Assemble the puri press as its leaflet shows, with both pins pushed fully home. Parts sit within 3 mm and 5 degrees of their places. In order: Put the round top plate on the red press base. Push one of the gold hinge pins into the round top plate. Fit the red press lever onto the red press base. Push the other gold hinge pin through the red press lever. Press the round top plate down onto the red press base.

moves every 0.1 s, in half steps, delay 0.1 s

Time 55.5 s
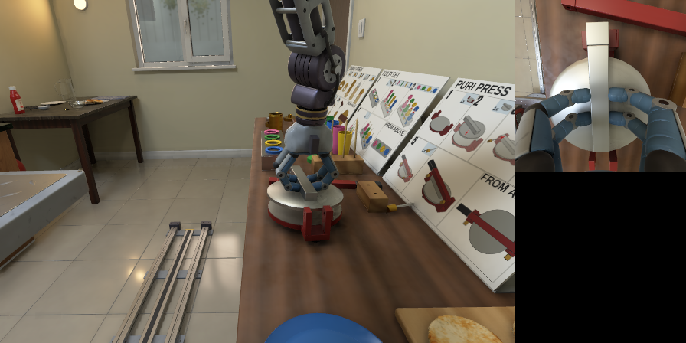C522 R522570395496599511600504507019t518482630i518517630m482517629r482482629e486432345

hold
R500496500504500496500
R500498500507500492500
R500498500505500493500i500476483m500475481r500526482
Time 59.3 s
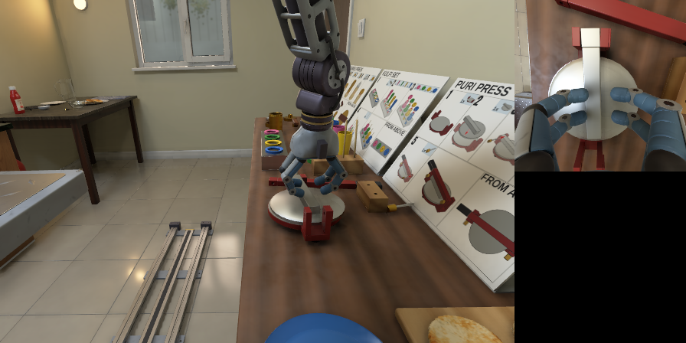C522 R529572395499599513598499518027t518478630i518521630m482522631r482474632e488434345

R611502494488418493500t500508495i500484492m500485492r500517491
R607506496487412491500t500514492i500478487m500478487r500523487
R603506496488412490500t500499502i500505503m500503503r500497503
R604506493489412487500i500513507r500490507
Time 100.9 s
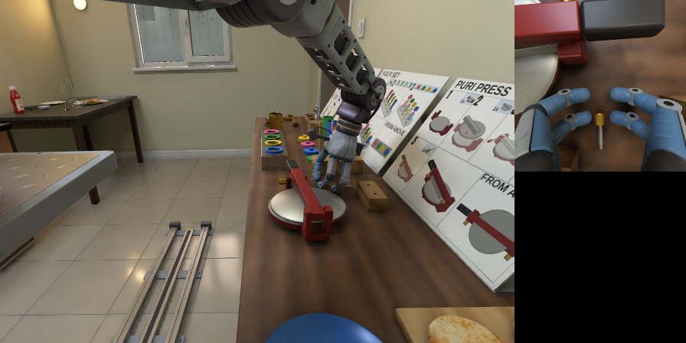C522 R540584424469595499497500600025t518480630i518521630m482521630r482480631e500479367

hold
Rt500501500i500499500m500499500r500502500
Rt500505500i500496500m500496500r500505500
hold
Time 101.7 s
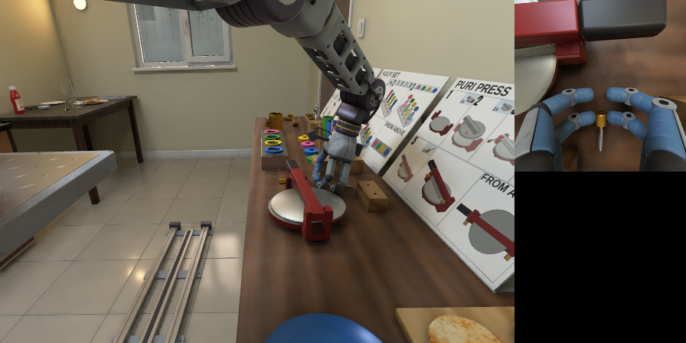C522 R540584425469595499497500600014t518485630i518515630m482516630r482486630e500479368

Rt500503500i500496500m500501500r500499500
Rt500503500i500496500m500501500r500499500
Rt500503500i500496501
Rt500504500i500496500
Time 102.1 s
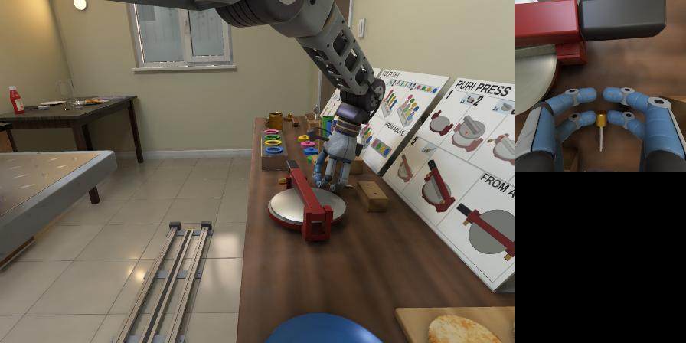C522 R540584425469595499497500600006t518489630i518511630m482516630r482486631e500479368

Ri500495500
Rt500504500i500495500
Rt500503500i500496500
Rt500504500
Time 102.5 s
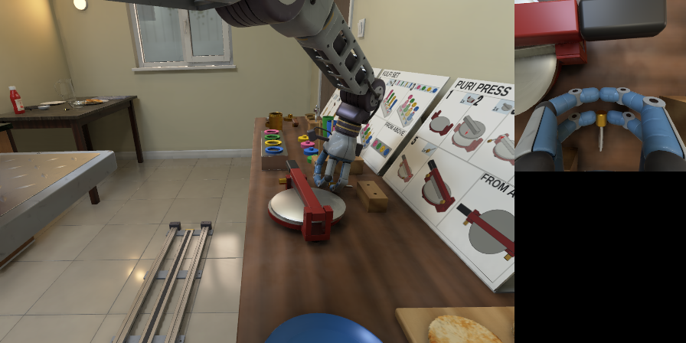C522 R540584425469595499497500600000t519493631i518506631m482516630r482486631e500479368

Rt500500499i500497498m500497499r500503499
R500500500t500500498r500504498
R500492500t500501498i500495497m500496499r500505498
R500482500m500496499
R500476500
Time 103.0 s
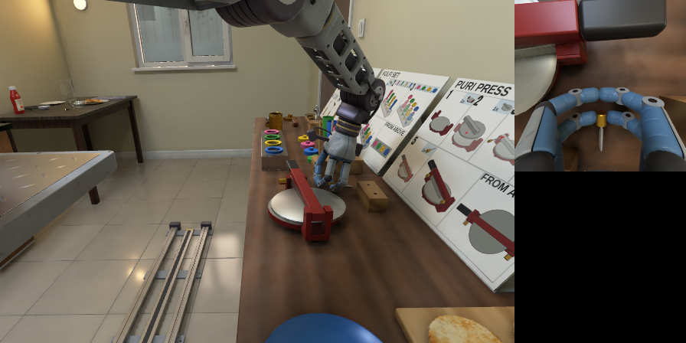C522 R540583425469595499497500600000t519492630i518505631m482516630r482487630e500478368

R500478500
hold
R500496500
hold
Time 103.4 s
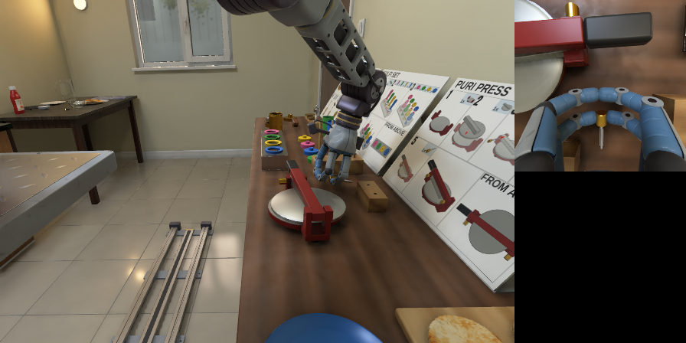C522 R540579425469595499497500600000t519492630i518505630m482515631r482488630e500474367

hold
R500476500
R496452493
R480438472t500501499i500497499
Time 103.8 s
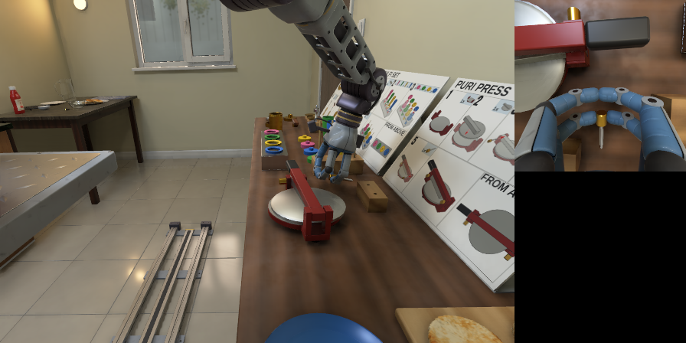C522 R540576424469595499497500600000t519492630i518505630m482515631r482488630e500473367

R460444446501498497500
R442454424499496494500i500497498
R432470408498496492500
R426480400498496492500
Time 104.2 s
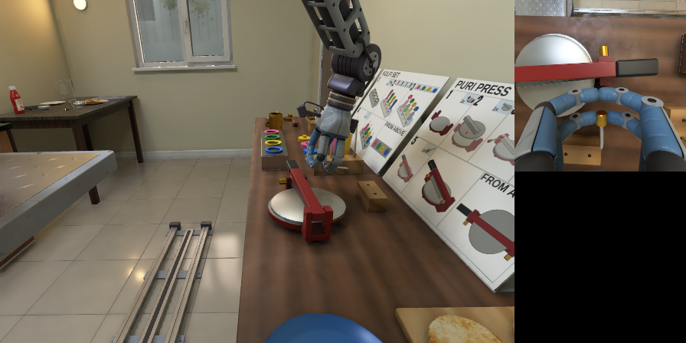C522 R532566413473596499495500600000t519492630i518505630m482515631r482488630e497449364

R426482396500496491500
R424482397500496491500
R424484397498494492500
R425484399498494492500i500498498
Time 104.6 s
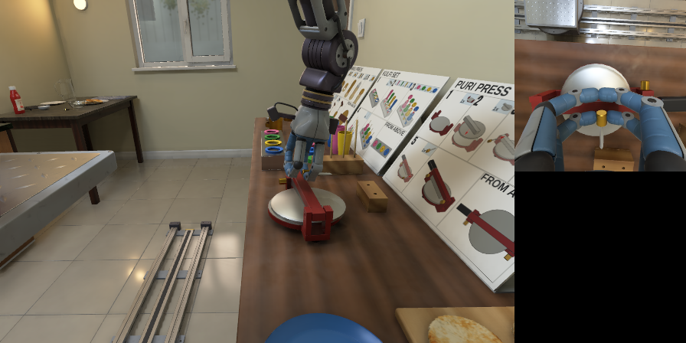C522 R517562392479598499493500600000t519492630i518505630m482515631r482488630e490426356

R426484400498496492500
R431492405498498492500
R438504415499496494500i500498499
R455524440
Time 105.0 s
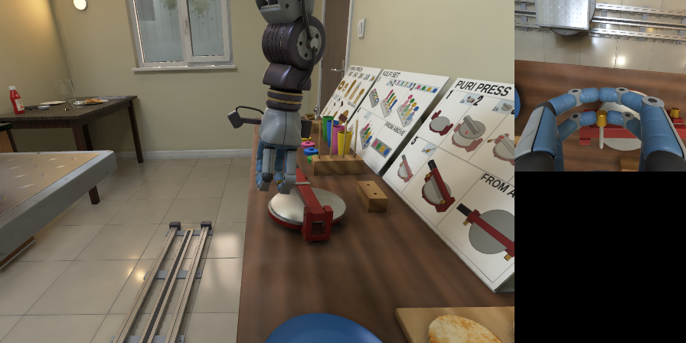C522 R502560372486599498490501599000t518492630i518505630m482515631r482488630e484412348

R473544464
R488554484
R495550494
R500530500
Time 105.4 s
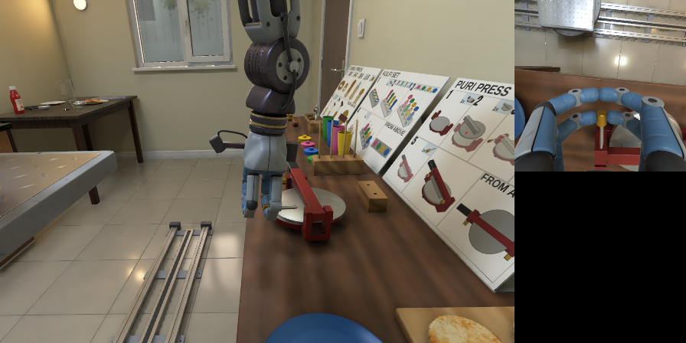C522 R497569365486599498489501599000t518492630i518505630m482515631r482488630e486415349

R502512499499500498500
hold
hold
R501500502
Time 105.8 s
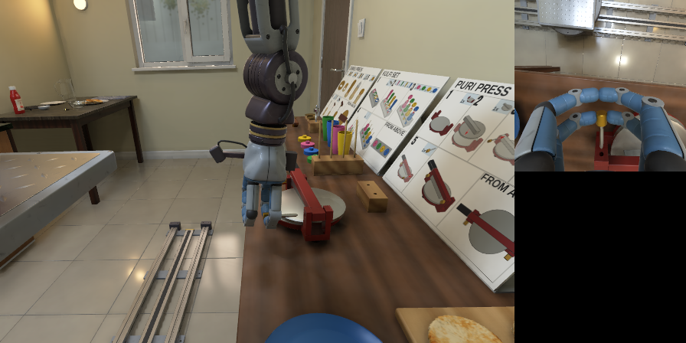C522 R497572364487599497489501599000t518492630i518505630m482515631r482488630e488418351

hold
hold
hold
R505500502500502500500
R513502503
